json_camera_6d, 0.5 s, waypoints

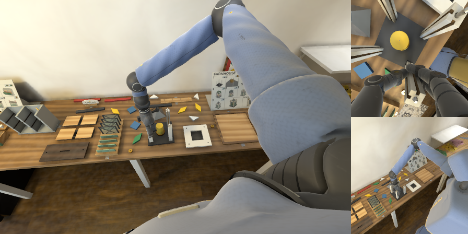R -159 87 913, 4 68 73, 53 61 -59, 4, tips 0 -15 176, 15 1 176, -15 23 178. Base. Camera 894, 0 -64 -77
{"arm": {"position": [-0.159, 0.087, 0.913], "rotation": [0.850, -0.407, 0.335, 0.526, 0.611, -0.592], "gripper": 0.004, "thumb": [0.000, -0.015, 0.176], "index": [0.015, 0.001, 0.176], "middle": [-0.015, 0.023, 0.178]}, "base": [0.000, 0.000, 0.000]}

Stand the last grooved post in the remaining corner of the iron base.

{"arm": {"position": [-0.158, 0.097, 0.924], "rotation": [0.881, -0.361, 0.305, 0.472, 0.636, -0.610], "gripper": 0.000, "thumb": [0.000, -0.004, 0.172], "index": [0.015, 0.000, 0.176], "middle": [-0.015, 0.004, 0.171]}, "base": [0.000, 0.000, 0.001]}
